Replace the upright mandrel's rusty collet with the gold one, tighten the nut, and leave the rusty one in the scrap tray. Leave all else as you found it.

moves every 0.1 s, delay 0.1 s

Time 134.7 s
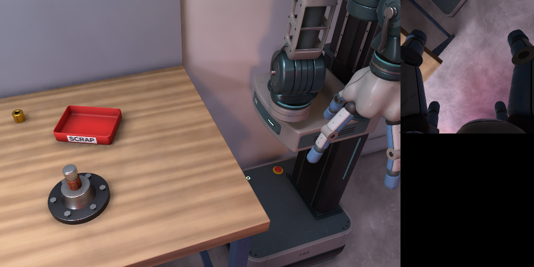C543 R572623372500600500532500405160t500407658i593500658m500593658r407500658e560567442

hold
B505500500
B518500500
B533500500
B540500500
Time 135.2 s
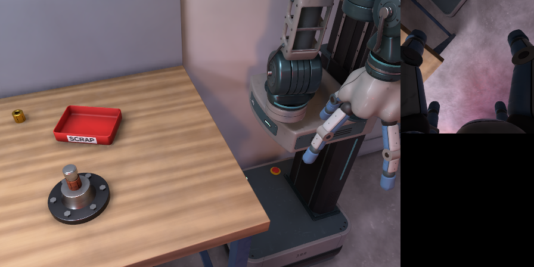C543 R566623370500600500532500405160t500407658i593500658m500593658r407500658e553567440

B538500500
B526500500
hold
hold
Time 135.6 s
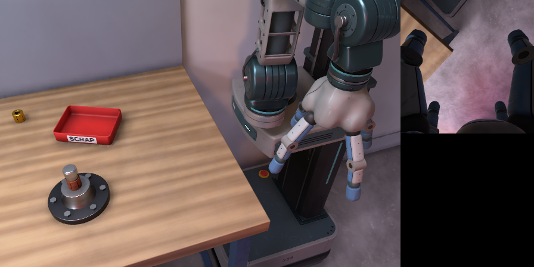C543 R554623366500600500532500405160t500407658i593500658m500593658r407500658e542567436

hold
hold
hold
hold
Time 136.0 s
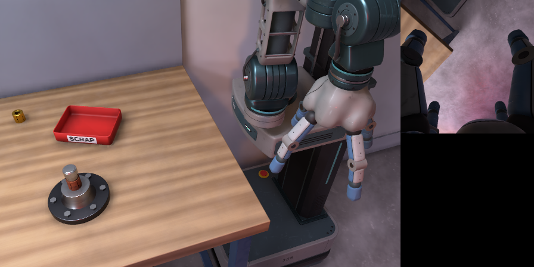C543 R555623366500600500532500405160t500407658i593500658m500593658r407500658e542567436

hold
hold
R486502502500519500500t500508500i492500500m500492500r508500500
R471503504500538500500t500512500i488500500m500488500r512500500
R457505506500546500500t500511500i489500500m500489500r511500500
